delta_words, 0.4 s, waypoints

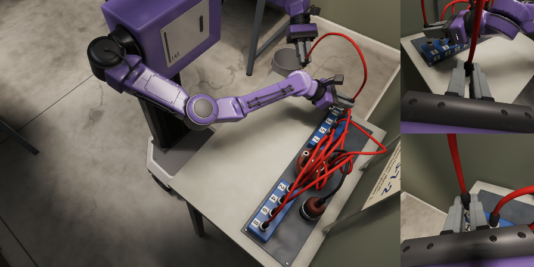R 471 750 547, 90 42 -8, -9 0 -100, 14. L 340 693 698, 7 43 -90, -100 -1 -8, 14. Base. Camera 867, -4 86 51, 100 4 0

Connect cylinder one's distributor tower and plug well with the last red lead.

R down 14 near 2 tipaway 0 close 14 L right 0 tipaway 0 close 14 B500500500
